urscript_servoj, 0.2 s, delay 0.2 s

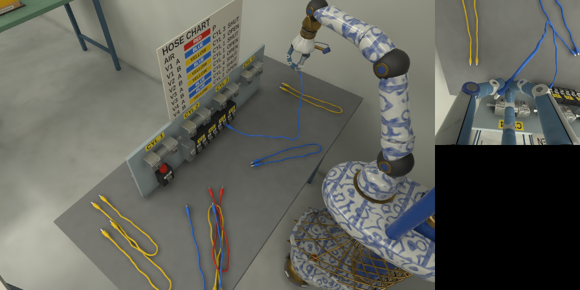R joints 21 26 3 64 1 85 -90, 558 -164 287, 9 1 -100, 32 95 4, 6, tips 0 -14 145, 7 7 144, -5 8 142. Torso joints 505. Base. Camera 189 832 1042, 38 -48 -79, -78 -62 0
servoj([0.3722, 0.4531, 0.0549, 1.1216, 0.0172, 1.4874, -1.5688])
rq_move(244)
set_thumb([0.000, -0.014, 0.145])
set_index([0.007, 0.007, 0.144])
set_middle([-0.005, 0.008, 0.142])
set_torso([0.505])
set_base([0.000, 0.000, 0.0000])

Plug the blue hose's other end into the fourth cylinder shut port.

servoj([0.2624, 0.5538, 0.1293, 1.0969, -0.0483, 1.3885, -1.7074])
rq_move(255)
set_thumb([0.000, 0.002, 0.136])
set_index([-0.006, -0.004, 0.134])
set_middle([0.004, -0.003, 0.135])
set_base([0.000, 0.000, -0.0001])
